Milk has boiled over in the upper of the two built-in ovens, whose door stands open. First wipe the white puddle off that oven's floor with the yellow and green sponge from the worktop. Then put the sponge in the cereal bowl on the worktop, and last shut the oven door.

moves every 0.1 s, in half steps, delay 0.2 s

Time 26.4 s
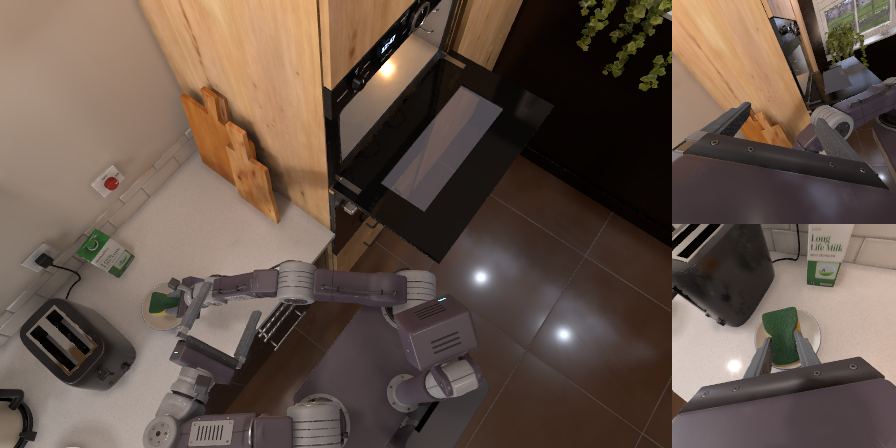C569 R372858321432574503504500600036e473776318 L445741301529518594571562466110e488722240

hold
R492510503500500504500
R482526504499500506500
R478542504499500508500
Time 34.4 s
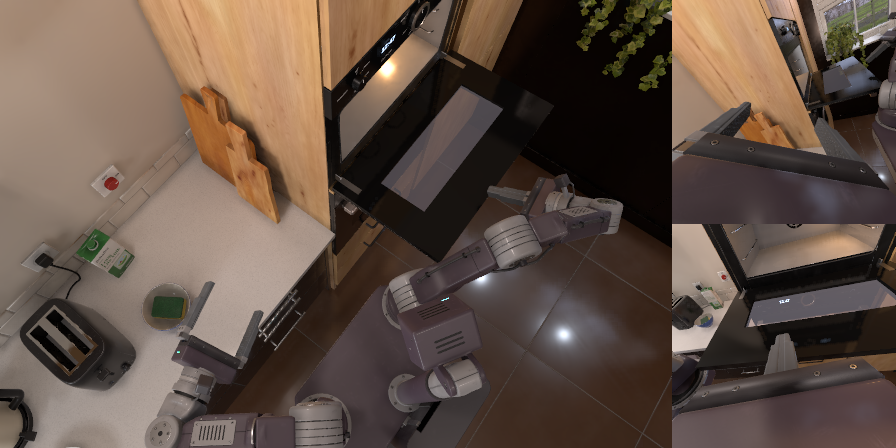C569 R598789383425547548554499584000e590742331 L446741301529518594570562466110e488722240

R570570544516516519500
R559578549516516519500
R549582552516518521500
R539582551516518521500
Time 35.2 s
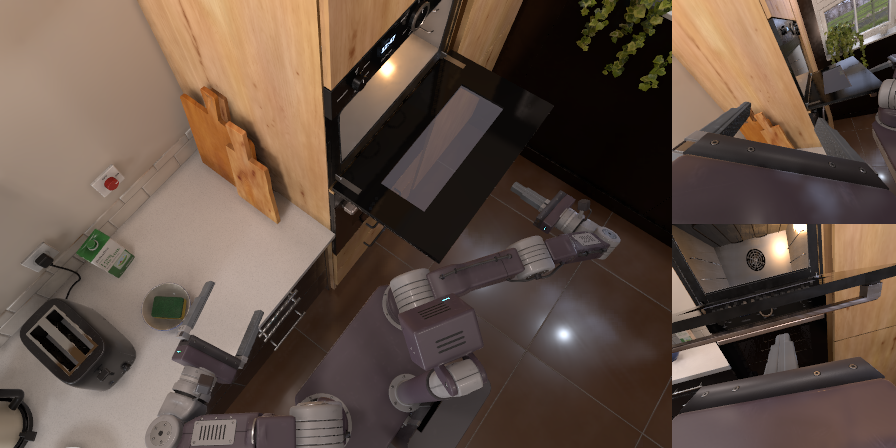C569 R621819401429512570570500571000e612789336 L446741301529518594570562466110e488722240

hold
hold
hold
hold
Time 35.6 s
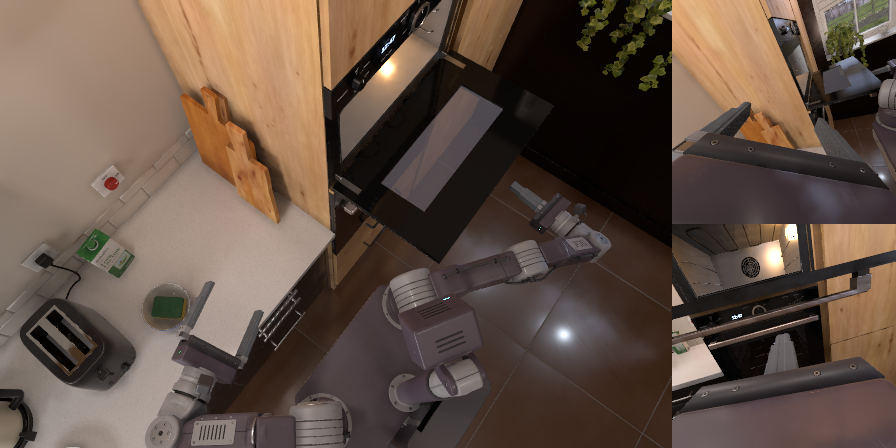C569 R621823403431508571572500570000e612794336 L446741301529518594571562466110e488722240

hold
hold
R496498498
R492498499
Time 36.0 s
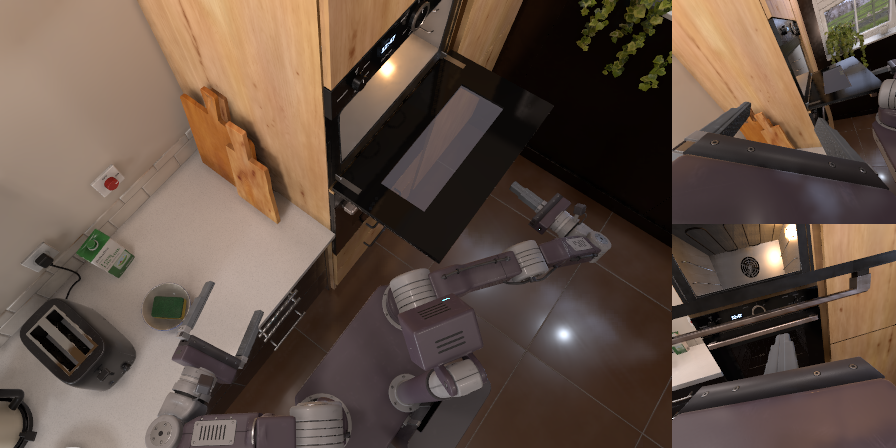C569 R621823403431508572572500570000e612794336 L446741301529518594570562466110e488722240

hold
hold
R494500501
R481500514
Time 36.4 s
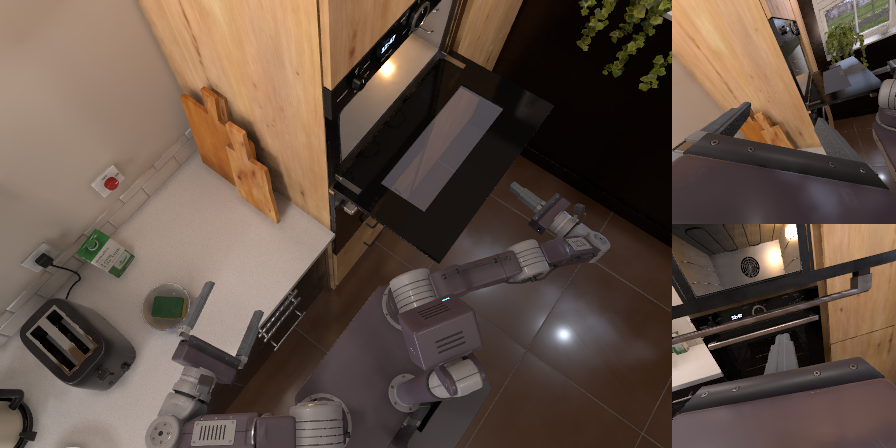C569 R621823403431508572572500569000e612792336 L446741301529518594571562466110e488722240

R467500531
R450502549
R439502560
R435498562
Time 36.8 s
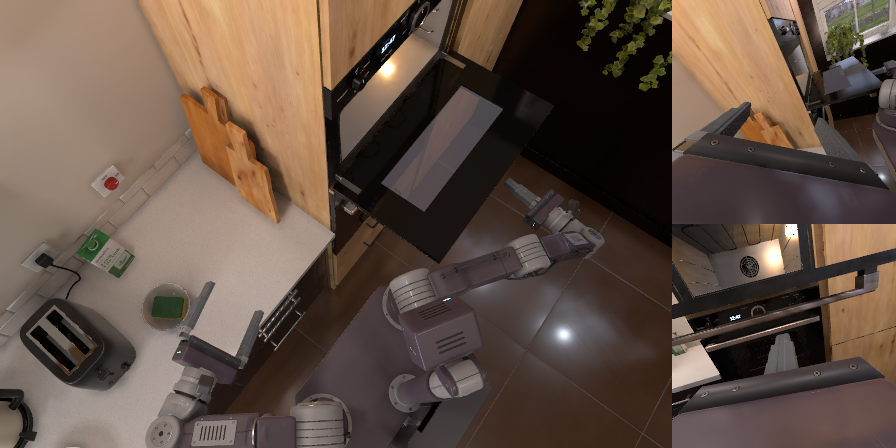C569 R615823409431508572572500569000e610787340 L446741301529518594570562466110e488722240

R439492558
R450476547
R463460535500500498500
R478444520
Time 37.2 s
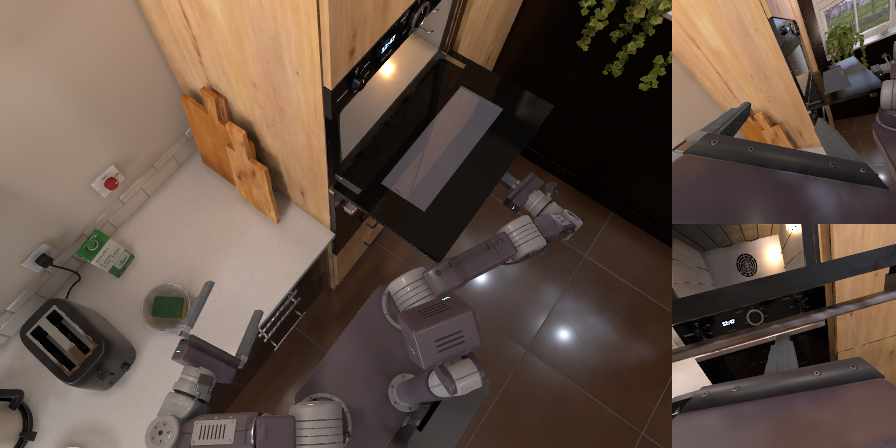C569 R602820422431509572572500570000e605778348 L446741301529518594571562466110e488722240

R485428511500500498500
R487418507498500498500
R485408507498500498500
R481402508498500496500
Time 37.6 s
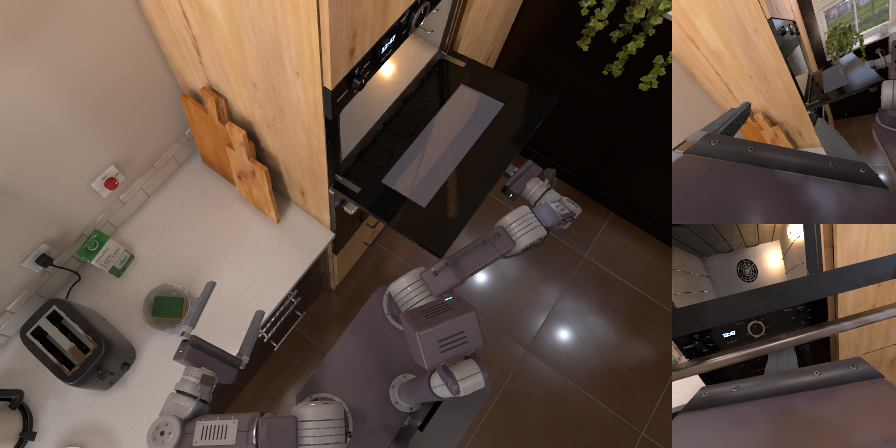C569 R600806425431510572572500569000e601767349 L446741301529518594570562466110e488722240

R477396512498500496500
R471396517496500498500
R468398521
R462402525498500498500
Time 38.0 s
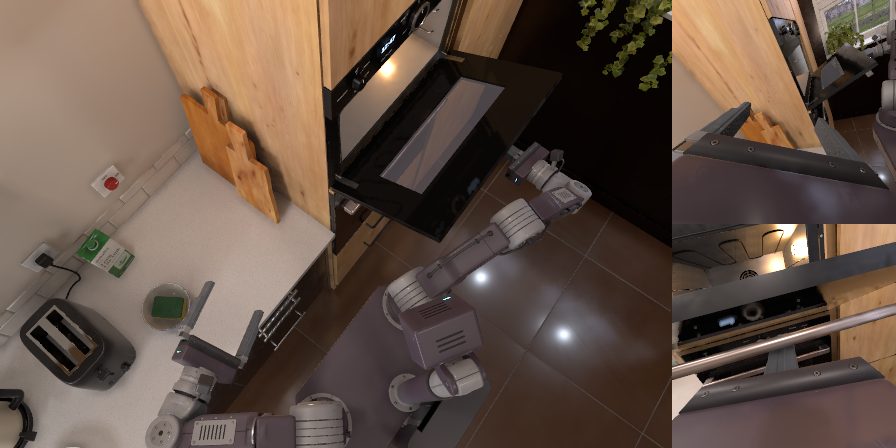C569 R597788427431512572572500569000e594754347 L446741301529518594571562466110e488722240

R457406530498500496500
R449412535
R443416537498500498500
R437422542498500498500
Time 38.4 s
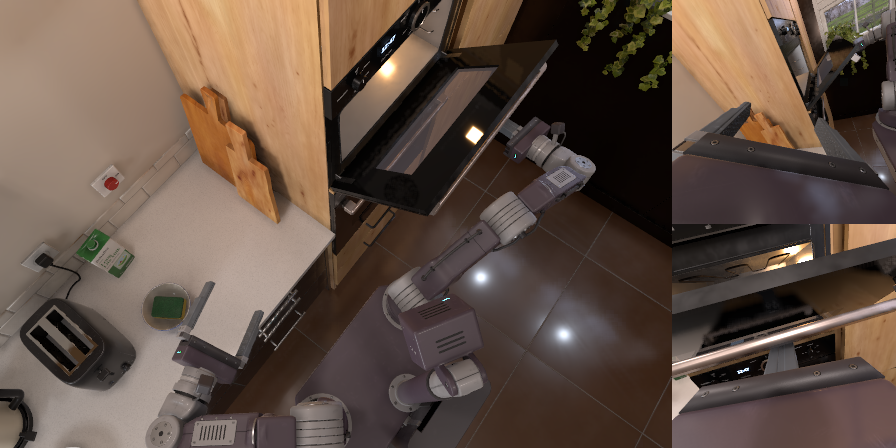C569 R588768434431515571572500569000e585745347 L446741301529518594570562466110e488722240

R434428546498500496500
R430436548
R428442549498500498500
R432452546
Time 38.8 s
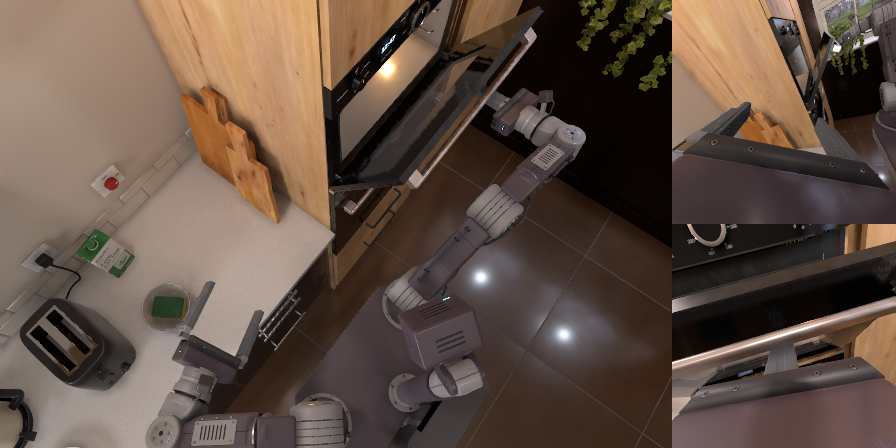C569 R575753443431517571572500570000e577741350 L446741301529518594570562466110e488722240

R434456544500500498500
R441464539
R447468533500500498500
R456478528498502498500
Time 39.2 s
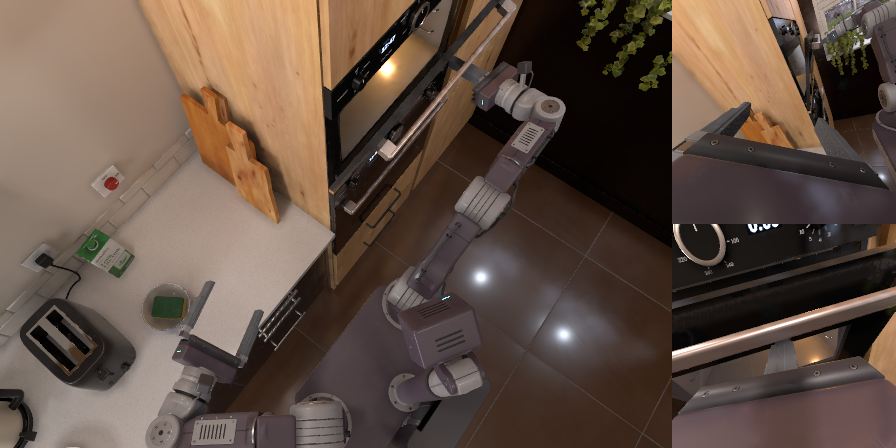C569 R561744454431519570572500570000e571740354 L445741301529518594571562466110e488722240

R462484525
R468488523
R470488521500500500500
R474490518
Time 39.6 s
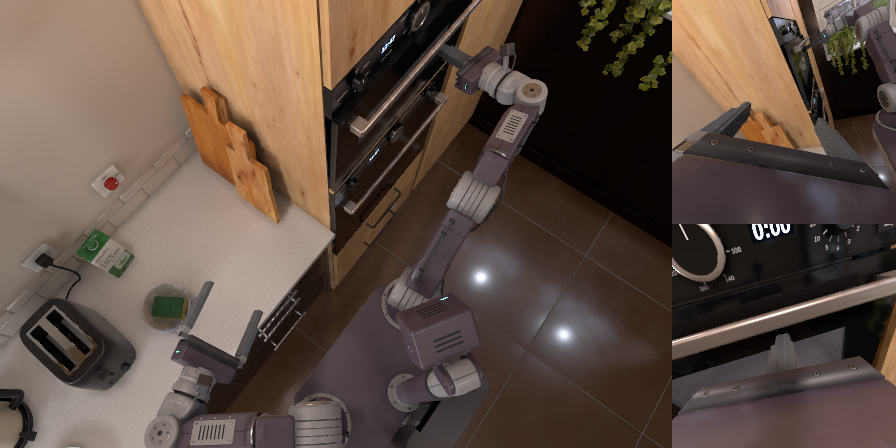C569 R553740460432520571572500569000e568741357 L445741301529518594571562466110e488722240

R475492514500500498500
R485492507
R492496501500500500500
hold
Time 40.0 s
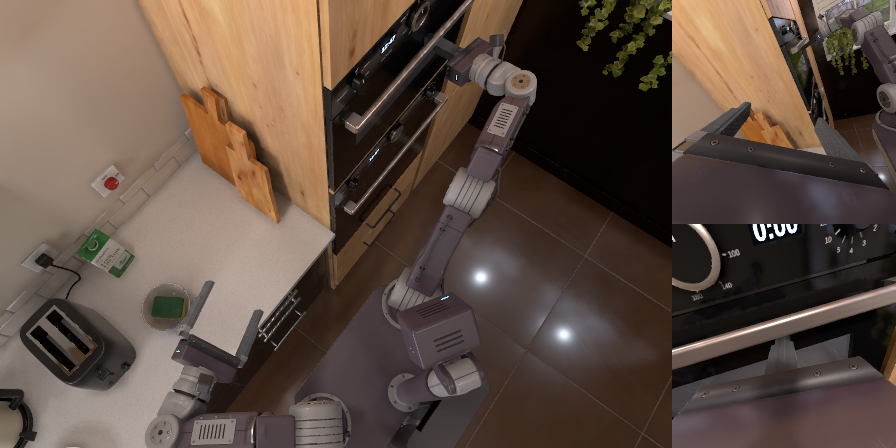C569 R549739462432521570572500569000e567743360 L446741301529518594570562466110e488722241

R494498501
hold
hold
R509494485
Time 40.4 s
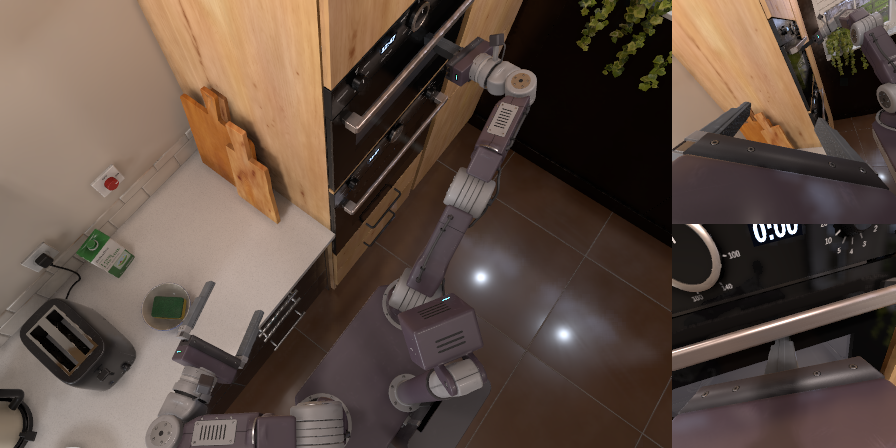C569 R549739462432521570572500570000e567743360 L446741301529518594570562466110e488722240

R525488470500500500512
R544486452
R557484441500500500540
R560486434500500500540
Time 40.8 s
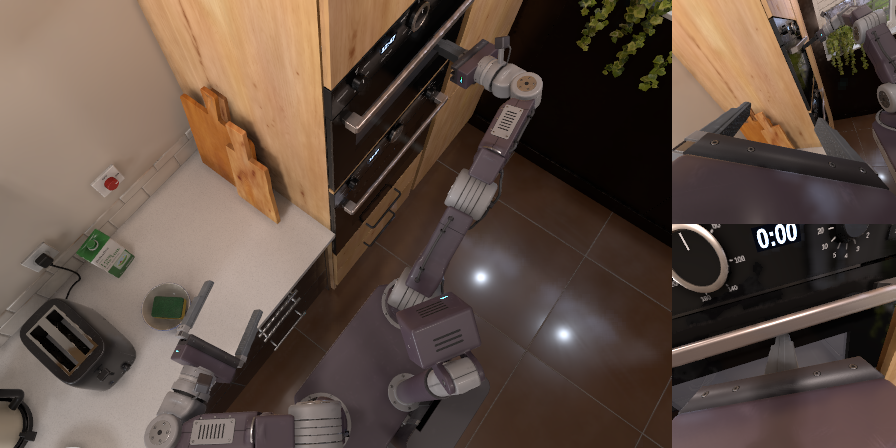C569 R556737455432521570572500569012e569741357 L445741302529518594571562466110e488722240

R557490437500498500540
R544492450500498500530
R531494465
R514496481
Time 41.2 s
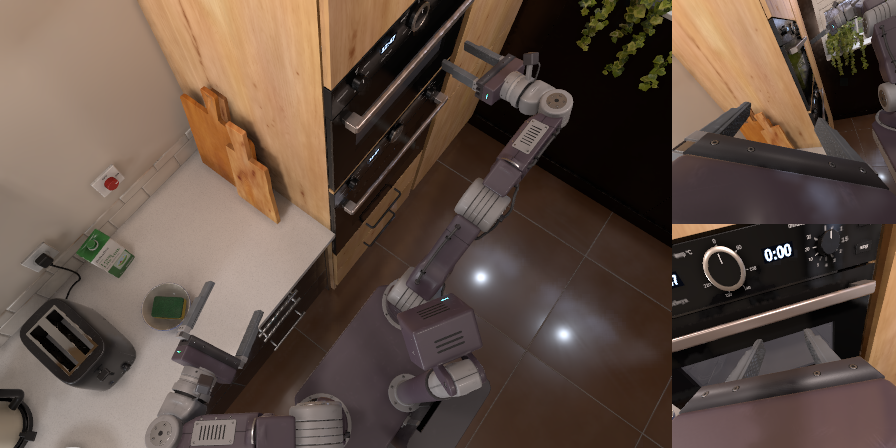C569 R567735445432520570572500570070e573739350 L446741301529518594570562466110e488722240

hold
hold
R496500498
hold
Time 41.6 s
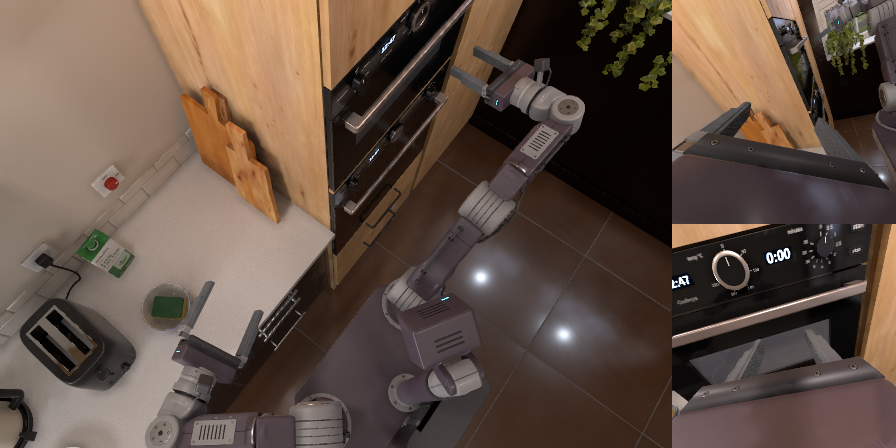C569 R569735442432521570572500570070e574739349 L446741301529518594571562466110e488722240

hold
hold
hold
hold
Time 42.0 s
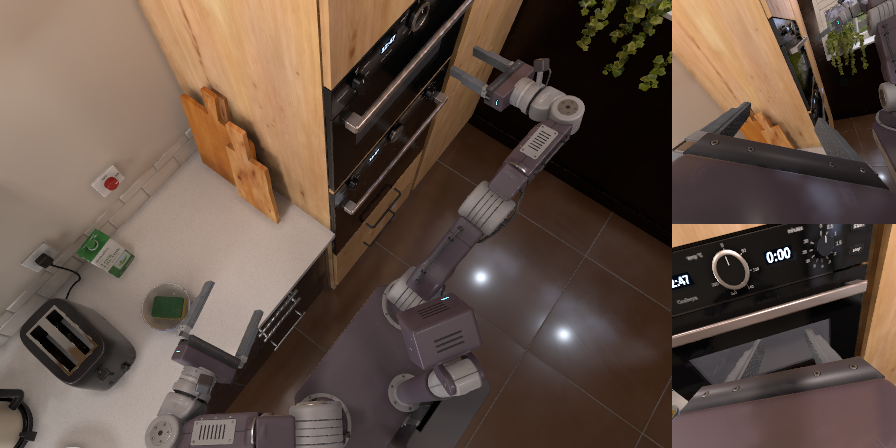C569 R569735442432521570572500570070e574739349 L446741301529518594571562466110e488722240

R498498496
hold
hold
R496498498
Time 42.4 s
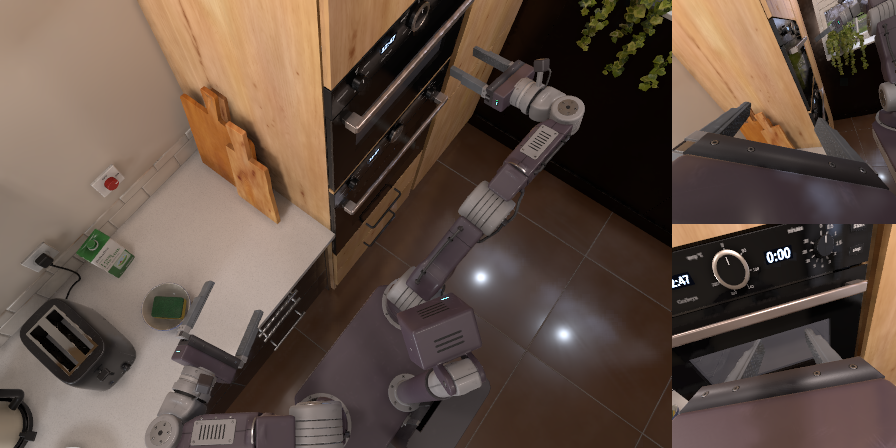C569 R569735442432521570572500570070e574739349 L446741301529518594571562466110e488722240

hold
hold
hold
hold
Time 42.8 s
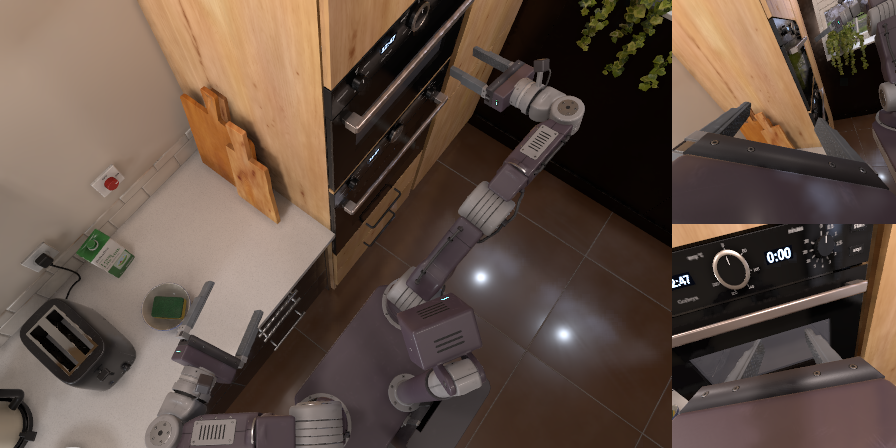C569 R569735442432521570572500570070e574738349 L446741301529518594571562466110e488722240

hold
hold
hold
hold
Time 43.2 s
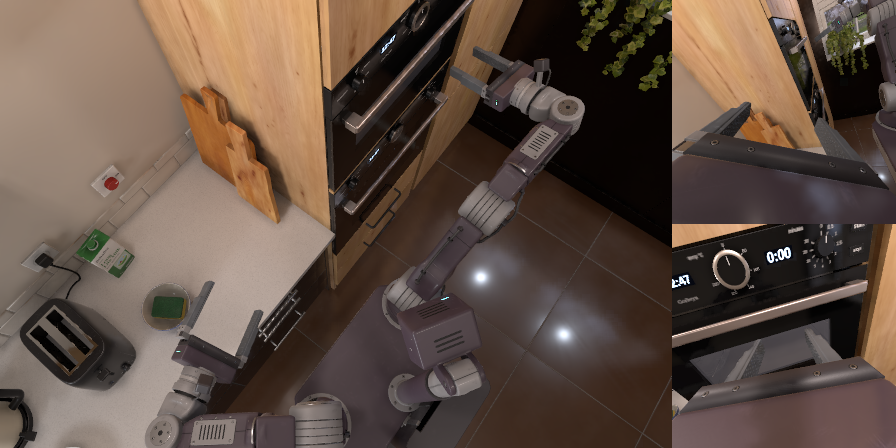C569 R569735442432521570572500570070e574738349 L446741301529518594571562466110e488722240

hold
hold
hold
hold
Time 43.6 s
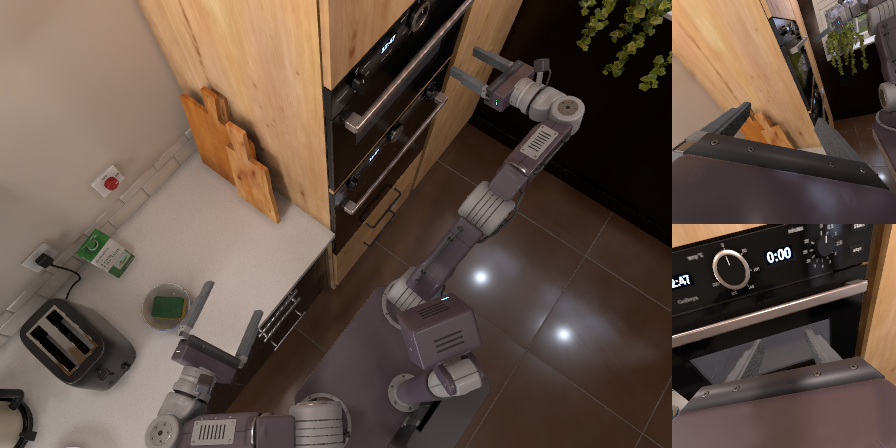C569 R569735442432521570572500570070e574739349 L446741301529518594571562466110e488722240

hold
hold
hold
hold
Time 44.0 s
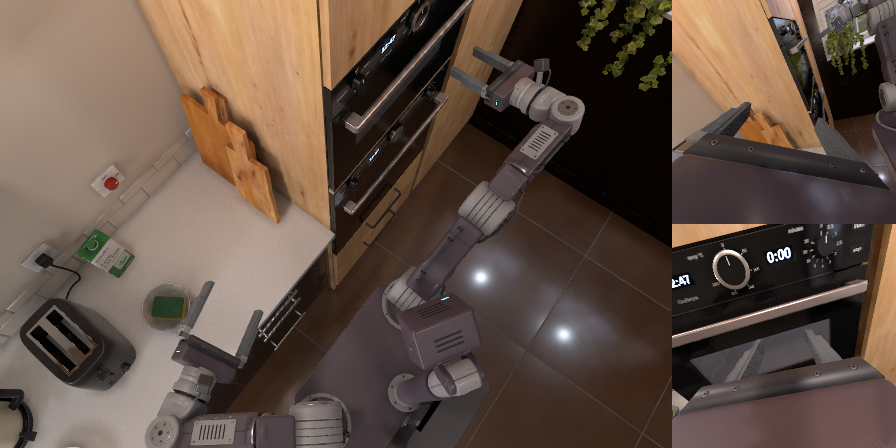C569 R569735442432521570572500570070e574739349 L446741301529518594571562466110e488722240

done
